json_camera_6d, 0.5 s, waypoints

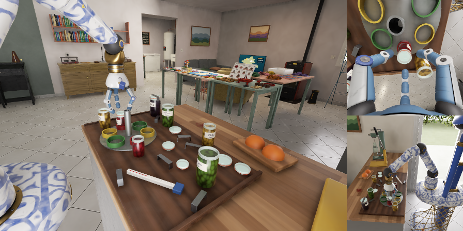R -228 -33 731, -3 92 38, -100 -4 2, 57, tips 0 -37 147, 32 18 147, -32 18 147. Base. Camera 366, 3 -92 -38
{"arm": {"position": [-0.228, -0.033, 0.731], "rotation": [-0.034, 0.384, -0.923, -0.999, -0.037, 0.021], "gripper": 0.057, "thumb": [0.000, -0.037, 0.147], "index": [0.032, 0.018, 0.147], "middle": [-0.032, 0.018, 0.147]}, "base": [0.000, 0.000, 0.000]}

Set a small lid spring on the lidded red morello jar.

{"arm": {"position": [-0.209, -0.046, 0.630], "rotation": [-0.217, 0.369, -0.904, -0.976, -0.107, 0.191], "gripper": 0.063, "thumb": [0.000, -0.040, 0.147], "index": [0.034, 0.020, 0.146], "middle": [-0.033, 0.019, 0.147]}, "base": [0.000, 0.000, 0.000]}
